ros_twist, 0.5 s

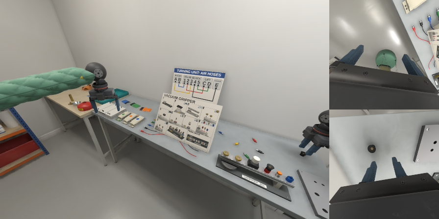R 436 -863 73, 0 1 -100, -86 52 0, 44. L 743 217 259, 0 0 -100, 0 -100 0, 110. Base. Camera 148 -19 572, 86 -14 -50, -16 -99 0

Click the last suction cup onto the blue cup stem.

right_twist: {linear: {x: 0.016, y: -0.074, z: -0.036}, angular: {x: 0.00, y: 0.01, z: -0.02}}
right_gripper: {position: 0.044}
left_twist: {linear: {x: 0.000, y: 0.000, z: 0.000}, angular: {x: 0.00, y: 0.00, z: 0.00}}
left_gripper: {position: 0.110}
cmd_vel: {linear: {x: 0.000, y: 0.000}, angular: {z: 0.000}}
